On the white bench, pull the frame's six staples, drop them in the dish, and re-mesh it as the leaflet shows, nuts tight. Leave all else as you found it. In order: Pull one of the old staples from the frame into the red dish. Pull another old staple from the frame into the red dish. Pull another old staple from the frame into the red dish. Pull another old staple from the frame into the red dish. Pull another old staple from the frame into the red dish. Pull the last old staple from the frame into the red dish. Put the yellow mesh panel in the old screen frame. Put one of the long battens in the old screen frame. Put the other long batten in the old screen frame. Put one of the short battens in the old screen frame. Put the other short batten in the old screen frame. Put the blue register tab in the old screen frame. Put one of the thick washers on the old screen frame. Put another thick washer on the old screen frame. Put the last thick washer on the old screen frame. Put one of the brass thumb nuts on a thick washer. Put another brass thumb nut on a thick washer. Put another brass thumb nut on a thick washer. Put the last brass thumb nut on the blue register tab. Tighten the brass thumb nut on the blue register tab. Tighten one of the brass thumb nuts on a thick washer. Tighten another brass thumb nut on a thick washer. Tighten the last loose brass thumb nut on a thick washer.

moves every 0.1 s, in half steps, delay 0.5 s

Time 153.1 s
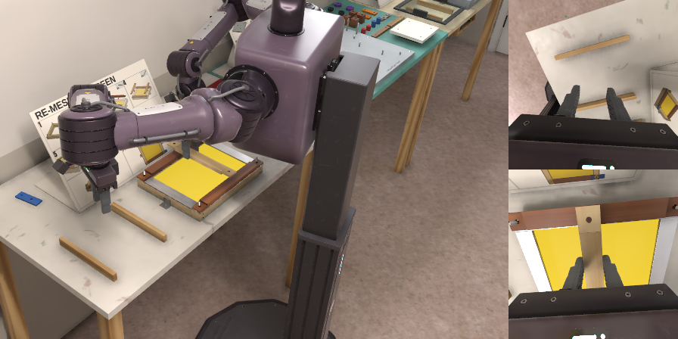C537 R467762604500600500559499580029e497665665 L423743525500600500445500583042e440645460

hold
hold
hold
hold
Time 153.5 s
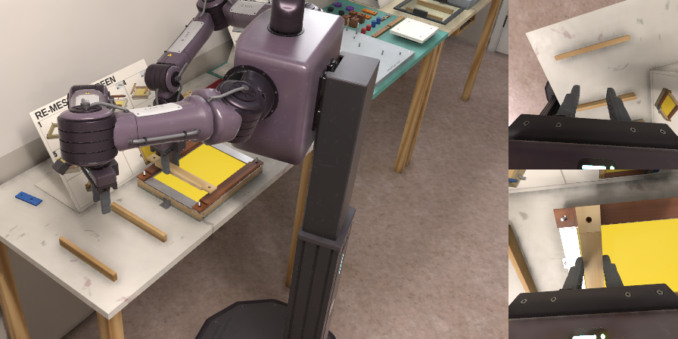C537 R456764589500600501559499580029e484668651 L423743525500600500445500583042e440645460

R501498499
R497502494
R490508485
R486512480
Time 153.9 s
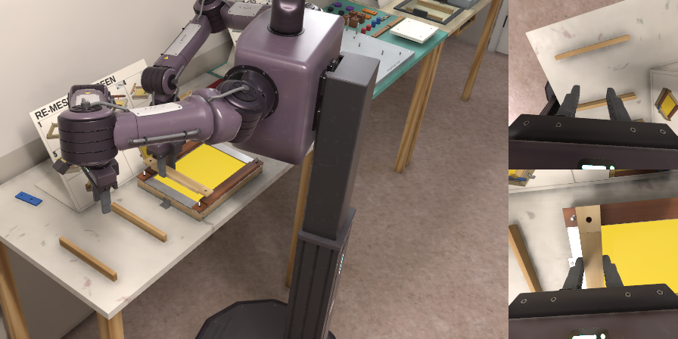C537 R455764588500600500559500580029e484668650 L423743526500600500445500583042e440645460

R484512479 L503498500
R490508485
R497504494
R501504501
